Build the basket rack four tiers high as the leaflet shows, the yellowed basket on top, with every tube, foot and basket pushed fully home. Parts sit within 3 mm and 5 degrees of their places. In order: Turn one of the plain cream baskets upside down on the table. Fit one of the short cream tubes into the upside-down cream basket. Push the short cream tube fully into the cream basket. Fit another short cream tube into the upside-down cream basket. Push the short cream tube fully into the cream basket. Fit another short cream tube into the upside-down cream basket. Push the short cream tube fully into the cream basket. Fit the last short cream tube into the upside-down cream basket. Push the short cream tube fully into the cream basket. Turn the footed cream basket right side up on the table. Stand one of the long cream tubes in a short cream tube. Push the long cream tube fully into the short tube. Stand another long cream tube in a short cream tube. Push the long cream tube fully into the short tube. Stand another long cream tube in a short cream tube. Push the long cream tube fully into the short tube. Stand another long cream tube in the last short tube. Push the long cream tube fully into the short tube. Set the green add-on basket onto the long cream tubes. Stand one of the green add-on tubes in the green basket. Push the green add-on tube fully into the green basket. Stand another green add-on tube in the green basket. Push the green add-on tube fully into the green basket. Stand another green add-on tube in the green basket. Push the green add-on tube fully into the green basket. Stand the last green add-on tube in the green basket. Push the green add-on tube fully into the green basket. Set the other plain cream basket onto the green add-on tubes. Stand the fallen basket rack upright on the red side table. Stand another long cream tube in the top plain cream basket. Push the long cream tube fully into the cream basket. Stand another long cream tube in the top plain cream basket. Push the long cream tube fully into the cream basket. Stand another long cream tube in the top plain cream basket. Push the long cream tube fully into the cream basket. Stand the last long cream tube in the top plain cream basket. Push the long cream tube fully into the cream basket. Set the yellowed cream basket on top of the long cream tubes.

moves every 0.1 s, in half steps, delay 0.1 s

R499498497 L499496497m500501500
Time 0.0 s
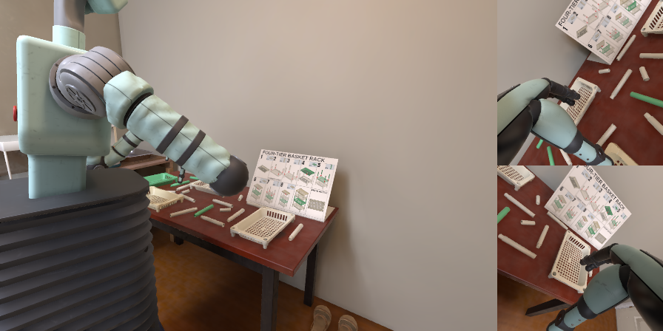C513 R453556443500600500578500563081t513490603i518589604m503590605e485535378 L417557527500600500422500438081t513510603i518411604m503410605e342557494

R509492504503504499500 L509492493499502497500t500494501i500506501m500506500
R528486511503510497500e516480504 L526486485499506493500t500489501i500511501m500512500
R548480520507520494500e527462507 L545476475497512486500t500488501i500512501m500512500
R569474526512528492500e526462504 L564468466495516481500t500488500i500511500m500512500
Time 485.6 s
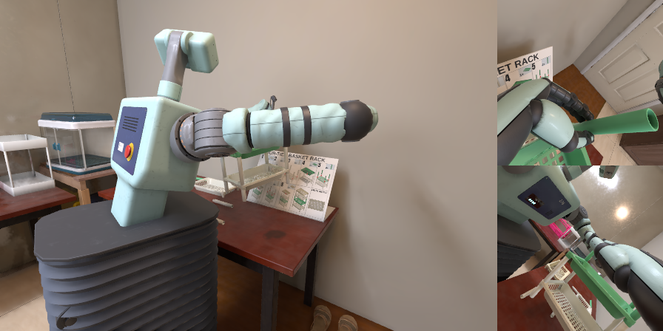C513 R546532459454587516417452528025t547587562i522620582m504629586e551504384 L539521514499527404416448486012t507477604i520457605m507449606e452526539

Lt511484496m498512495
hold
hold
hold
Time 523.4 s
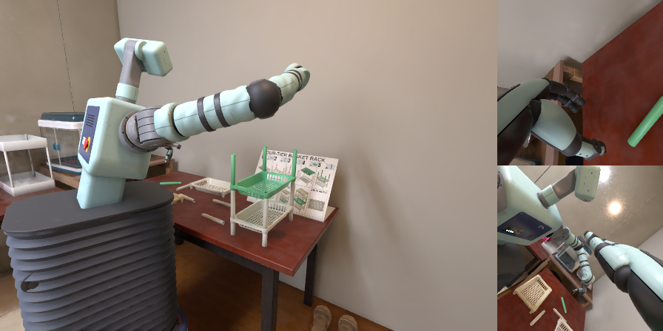C513 R496500476455587519420451534025t547587562i522620582m504629586e504493401 L374581622471596496507498400054t513494605i520427605m505427605e319519575

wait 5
L498496499
hold
hold
B499501499
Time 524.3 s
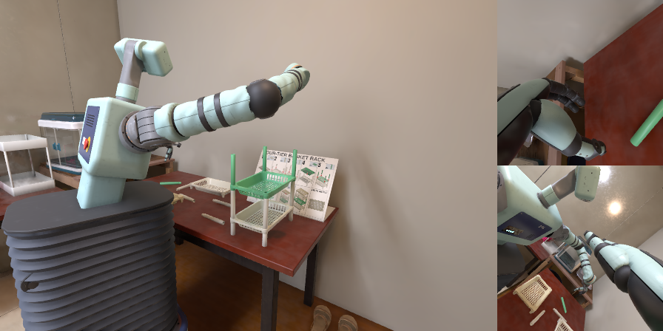C513 R496500476455587518420451535025t547587562i522620582m504629586e504493401 L374580622471595496507498400054t513494605i520427605m505427605e319518576

B495506495
B488514486
B480524476
B472533467
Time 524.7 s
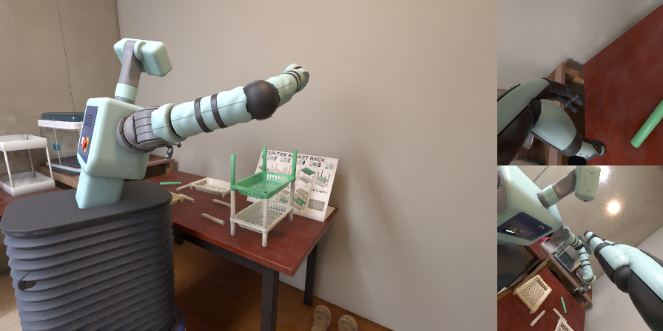C513 R494501474455587519421451536025t547587562i522620582m504629586e499493398 L375580622470595497505498400054t513494605i520427605m505427605e318518577

B467540461
B464545456
B462547454
B462546455
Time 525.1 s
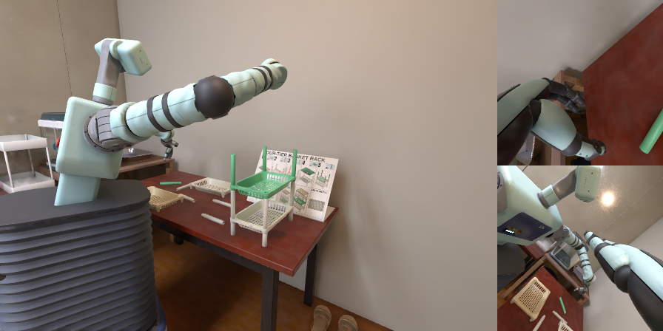C513 R474500465458587525425451545025t547587562i522620582m504629586e471493389 L373579626470595500493498400054t513494605i520427605m505427605e312518588

B464543457
B468538462
B474531469
B482522478
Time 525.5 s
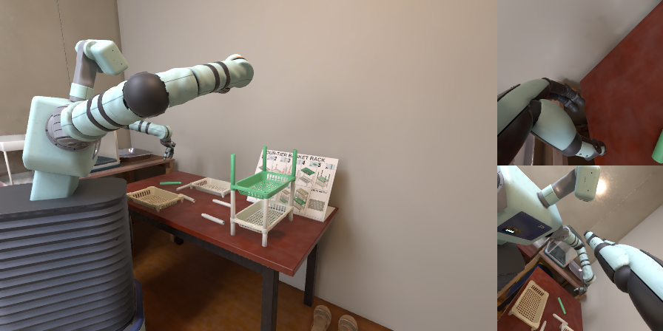C513 R451500458462587530432451555025t547587562i522620582m504629586e439493383 L372580631471596504480498402054t513494605i520427605m505427605e307518600

B490511488
hold
hold
hold
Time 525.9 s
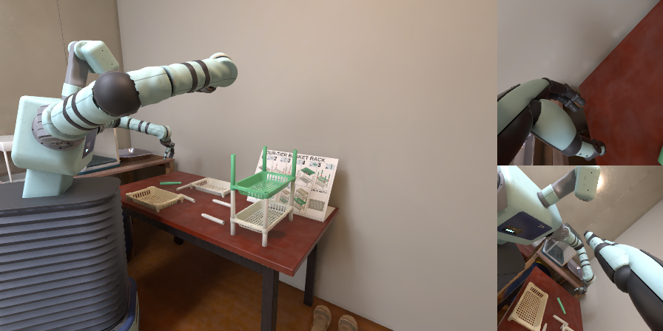C513 R444500456463587531434451558025t547587562i522620582m504629586e428493382 L372580632471595505476498403054t513494605i520427605m505427605e306519604

hold
hold
hold
hold
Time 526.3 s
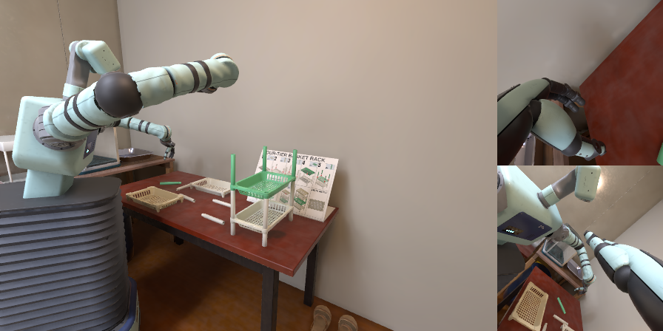C513 R444500456463587531434451557025t547587562i522620582m504629586e428493381 L372580632471595505476498403054t513494605i520427605m505427605e306518604

hold
L498496499496506505500
L496496498492512510500
L496498498489518515500
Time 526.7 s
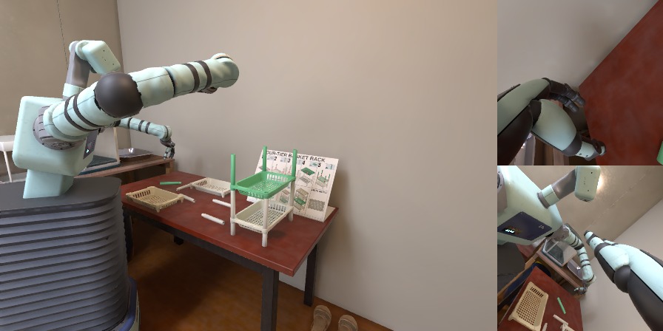C513 R444500455463587531434451557025t547587562i522620582m504629586e428493381 L372580632469595504474496403054t513494605i520427605m505427605e306518604

L496500500486522518500
L496500500483524519500
L496498498482526518500
L496498498482528518500
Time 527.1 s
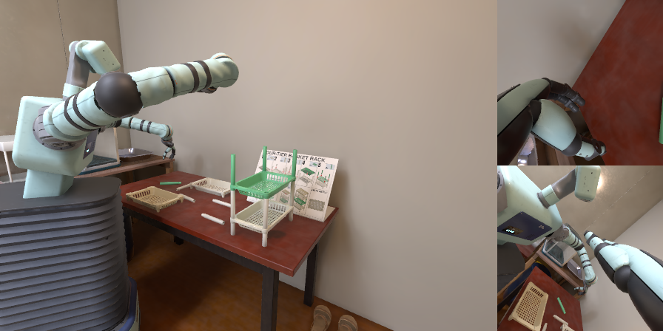C513 R444500456463587531434451557025t547587562i522620582m504629586e428493381 L371580632457591500461482410054t513494605i520427605m505427605e307519604

L496500498482528517500
L494500498483528515500
L494498498481528514500
L496500498482528512500
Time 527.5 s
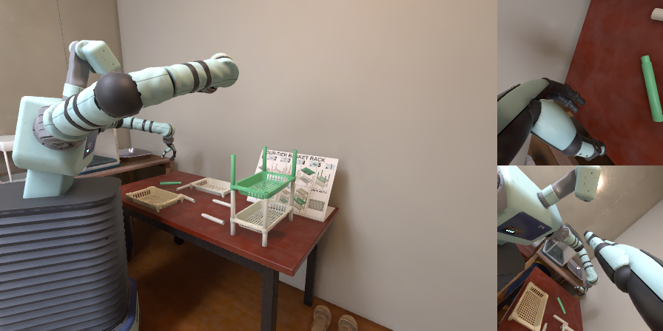C513 R444500456463587531434451557025t547587562i522620582m504629586e428493381 L371581632446584499446464424054t513494605i520427605m505427605e309520605

L496500498482528512500
L494500498481530509500
L495502496482530508500
L494502498482530508500
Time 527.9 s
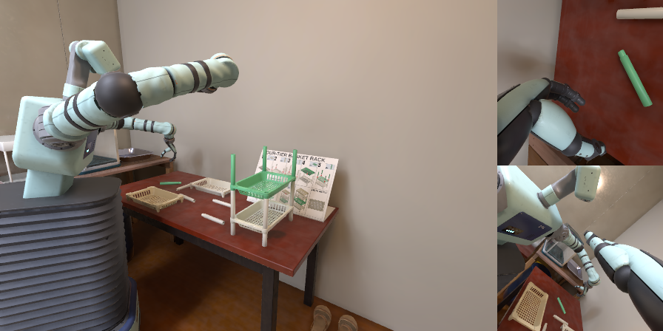C513 R444500456463587531434451557025t547587562i522620582m504629586e428493381 L370581631438579500435449444054t513494605i520427605m505427605e309522605

L496502498481530505500
L497502497481530503500
L497502497481532503500e507526499
L497502497481532503500
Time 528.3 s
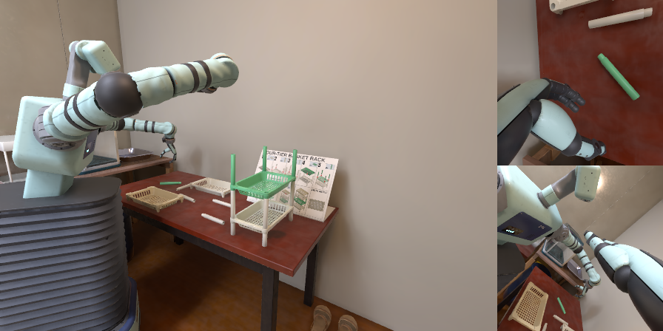C513 R444500456463587531434451557025t547587562i522620582m504629586e428493381 L369582631436576503427440469054t513494605i520427605m505427605e310524605

L497504497482532501500
L499504497483532499500
L497506497484532498500
L498506495484532496500
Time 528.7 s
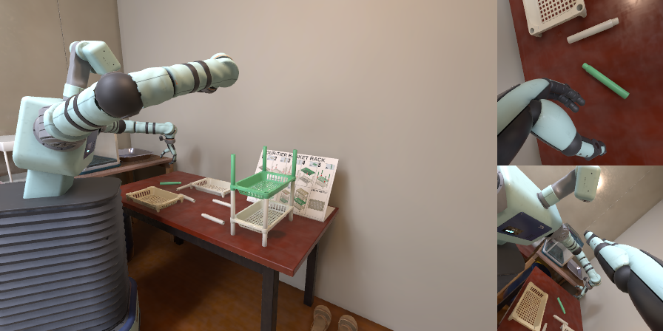C513 R444500456463587531434451557025t547587562i522620582m504629586e428493381 L369584631436577509423436497054t513494605i520427605m505427605e311528604

L500506496484532496500
L500506496484532496500
L502506496485532494500
L502508496484532491500
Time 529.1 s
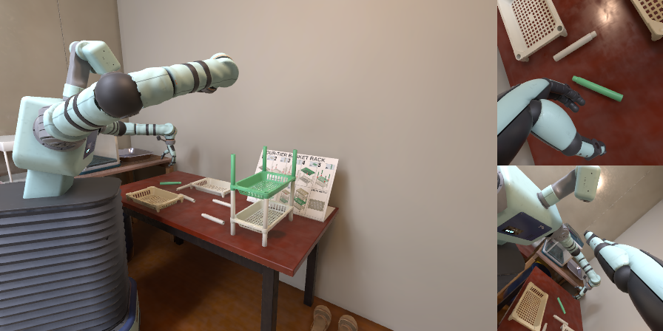C513 R444500456463587531434451557025t547587562i522620582m504629586e428493381 L370586631442580514423440524054t513494605i520427605m505427605e311532604

L500508496485532489500
L500508494487532490500
L502510494487532490500
L504510495486532488500
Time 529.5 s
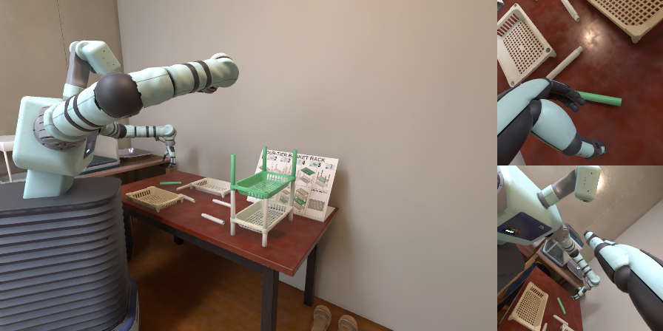C513 R444500456463587531434451557025t547587562i522620582m504629586e428493381 L370589630452586518429450549054t513494605i520427605m505427605e311536603

L505510493486530486500
L503510493489530485500
L504510491490530483500
L506510492490530483500e511530489
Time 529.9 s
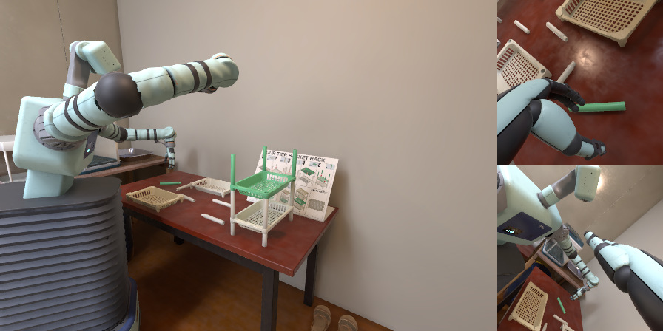C513 R444500456463587531434451557025t547587562i522620582m504629586e428493381 L372592629466592519438463570054t513494605i520427605m505427605e312540602

L506510492490530483500
L506510490491530481500
L506510490489530480500
L508510490491528479500
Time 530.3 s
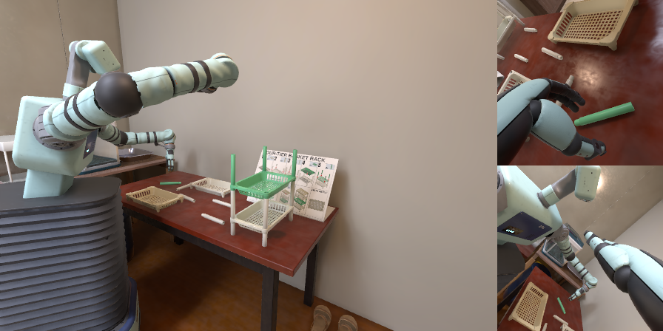C513 R444500456463587531434451557025t547587562i522620582m504629586e428493381 L375595627484597517452477585054t513494605i520427605m505427605e314546600

L509510489492528477500
L507512488492528477500
L509512489492526477500
L509514489494524478500
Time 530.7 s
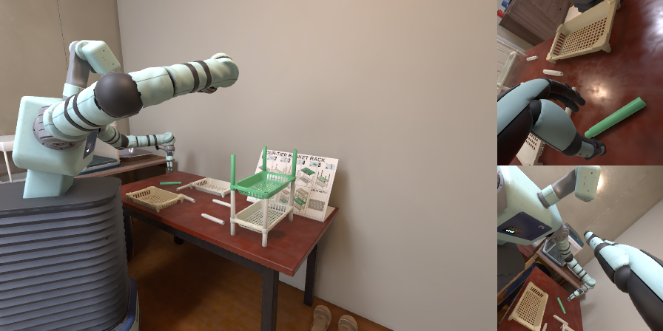C513 R444500456463587531434451557025t547587562i522620582m504629586e428493381 L377598625504599511470490595054t513494605i520427605m505427605e315550598

L509516489494522478500
L506524490494518482500
L506532492497512486500
L502528494499508491500
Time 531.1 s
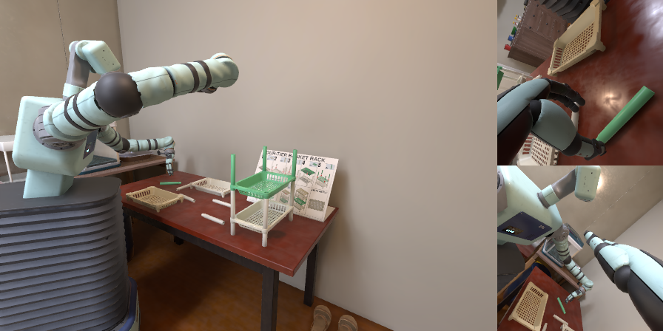C513 R444500456463587531434451557025t547587562i522620582m504629586e428493381 L380603623521598504485499599054t513494605i520427605m505427605e318555595

L500518496
L499508497
hold
hold
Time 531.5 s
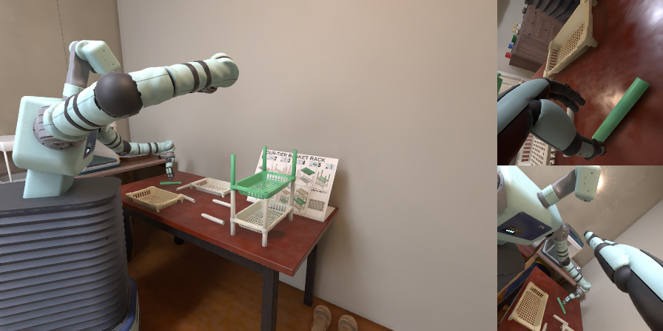C513 R444500456463587531434451557025t547587562i522620582m504629586e428493381 L381608622525597503489500599054t513494605i520427605m505427605e319558594

hold
hold
L499508497t500497499i500506500m500505500
L497518497
L497526497501498498500t500496500i500506500m500505500
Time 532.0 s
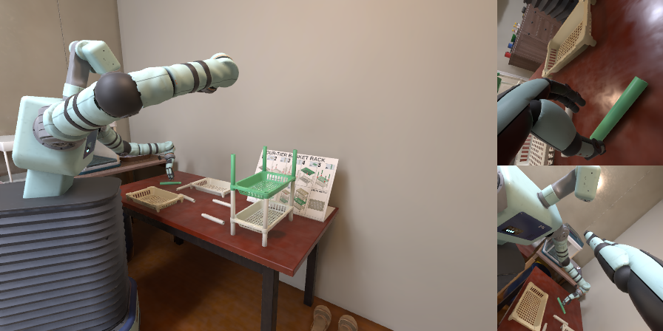C513 R444500456463587531434451557025t547587562i522620582m504629586e428493381 L381610622525597503489500599050t513492604i520430605m505429605e320558593

L499530497t500495500i500505500m500505500
L498526499t500495500i500505500m500505500
L499520497t500496500i500505500m500505500
L499514497t500496500i500504500m500505500
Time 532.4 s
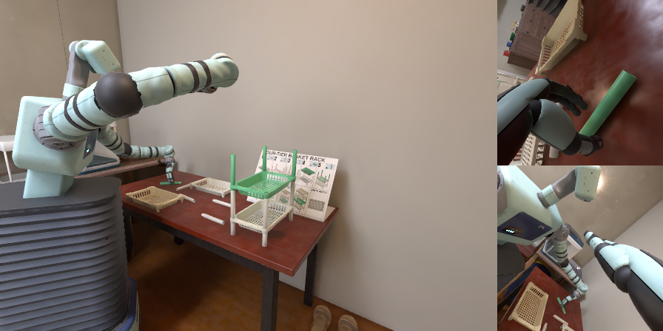C513 R444500456463587531434451557025t547587562i522620582m504629586e428493381 L381617622526596503488500599039t513487604i520437605m505436605e322561592

L498506499t500496500i500504500m500505500
L498500499t500496500i500504500m500505500
Lt500496500i500504500m500505500
Lt500496500i500504500m500505500
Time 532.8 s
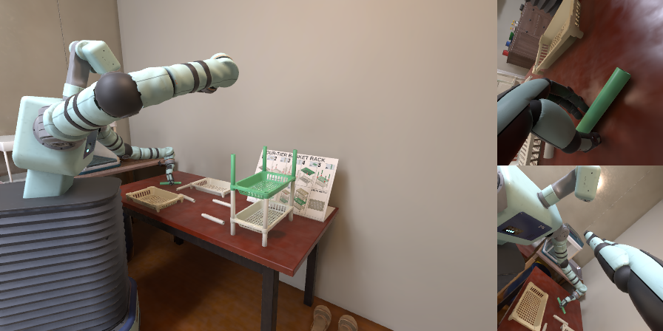C513 R444500456463587531434451557025t547587562i522620582m504629586e428493381 L381619622526597503488500599029t513483604i520442605m505442605e323562591

Lt500496500i500504500m500505500
Lt500496500i500504500m500505500
Lt499496500i500504500m500505500
Lt499496500i500504500m500505500
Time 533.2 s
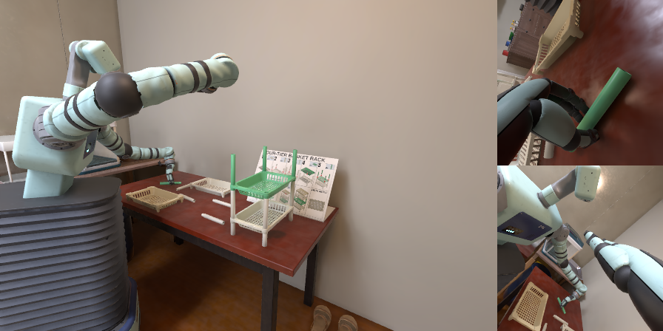C513 R444500456463587531434451557025t547587562i522620582m504629586e428493381 L381619622526597503488500599019t513479604i520446605m505448605e323562591

Lt500496500i500504500m500505500
L498490499t500501500i500504500m501500500
L498482499m500499499
L499468497t500493498i499501499m500504498
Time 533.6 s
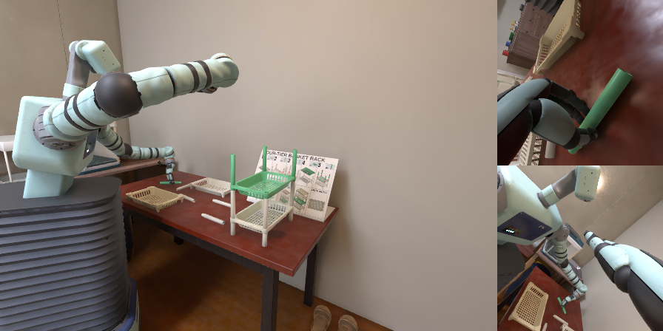C513 R444500456463587531434451557025t547587562i522620582m504629586e428493381 L381618622526596503488500599015t513478605i520450605m505450606e322562591

L499456497t501485496i499503498m500507497
L499454497t502482495i499505498m500508497
L498460499i499506498
L498476499t501485496m499508497
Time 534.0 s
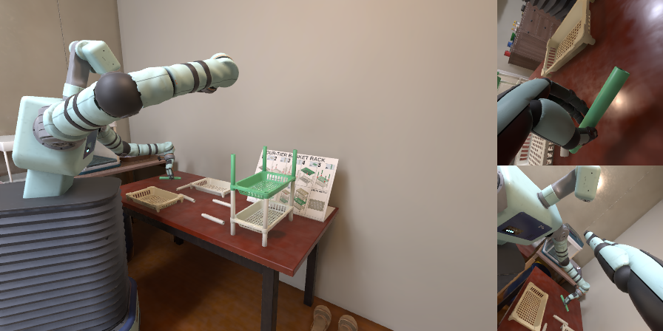C513 R444500456463587531434451557025t547587562i522620582m504629586e428493381 L381609622526597504488500599012t513475604i520450605m506451605e319559593

Lt501486496
hold
hold
hold
L515494489503508499500
